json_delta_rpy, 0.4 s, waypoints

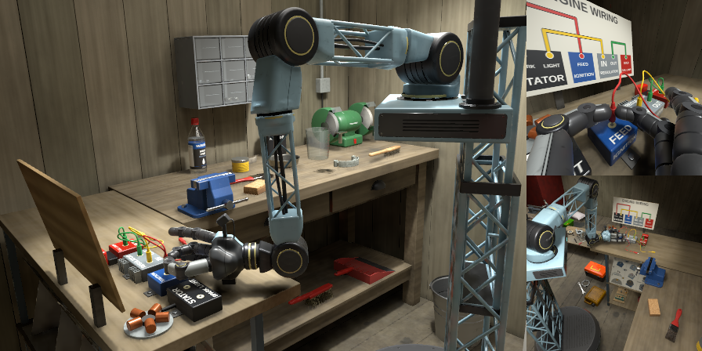R 587 549 68, 96 28 -3, 28 -96 -1, 4, tips 0 -16 159, 30 93 177, 0 11 161, -30 94 176. Base. Camera 32 1384 510, 34 -91 -25, -94 -34 -4

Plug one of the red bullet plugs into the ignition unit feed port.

{"arm": {"position": {"x": -0.9, "y": -0.2, "z": -5.2}, "rotation": {"roll": 0.0, "pitch": 0.1, "yaw": 0.0}, "grip": 0.00, "thumb": {"thumb_x": 0.0, "thumb_y": 13.5, "thumb_z": -9.0}, "index": {"index_x": 0.0, "index_y": 0.4, "index_z": -0.2}, "middle": {"middle_x": 0.0, "middle_y": -20.5, "middle_z": -13.5}, "ring": {"ring_x": 0.0, "ring_y": 1.0, "ring_z": 0.0}}}
